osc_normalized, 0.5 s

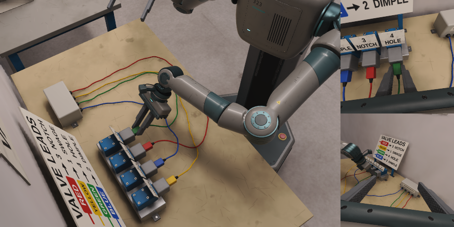R 338 -491 1125, 93 23 -28, 26 -96 8, 128. L 625 -225 900, 54 -21 -81, -36 -93 0, 23. Camera 1082 282 2044, -43 -33 -84, -59 80 -1

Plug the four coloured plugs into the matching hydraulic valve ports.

[-0.009, 0.006, 0.002, 0.000, 0.000, 0.000, -1.00, -0.007, 0.006, 0.004, 0.000, 0.000, 0.000, 0.28]
